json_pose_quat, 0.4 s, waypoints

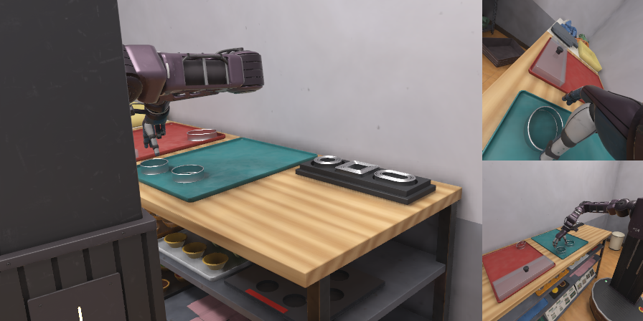R 450 -361 69, 0 -1 -100, 99 -14 0, 81, tips 12 -11 103, 20 89 104, 5 90 105, -8 34 56, -18 33 50. Base. Camera -842 104 428, 83 -48 -29, -51 -86 -5
{"arm": {"position": [0.450, -0.361, 0.069], "rotation": [0.001, 0.756, 0.654, -0.003], "gripper": 0.081, "thumb": [0.012, -0.011, 0.103], "index": [0.020, 0.089, 0.104], "middle": [0.005, 0.090, 0.105], "ring": [-0.008, 0.034, 0.056], "little": [-0.018, 0.033, 0.050]}, "base": [0.000, 0.000, 0.000]}

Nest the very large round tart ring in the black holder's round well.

{"arm": {"position": [0.450, -0.360, 0.031], "rotation": [0.000, 0.753, 0.658, 0.003], "gripper": 0.080, "index": [0.020, 0.090, 0.104], "little": [-0.018, 0.033, 0.049]}}
